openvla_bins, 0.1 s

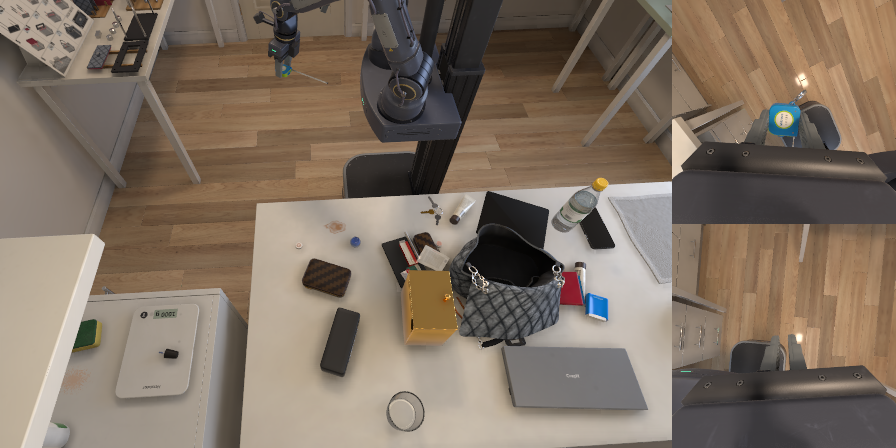R -45 -781 1324, -41 56 72, -22 -83 51, 11. L -174 -510 1210, -17 43 89, 48 -75 45, 41. Base. Camera 1746, -1 -52 -85

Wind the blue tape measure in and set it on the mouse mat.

128 128 128 128 128 128 27 128 128 128 128 128 128 72 128 130 130
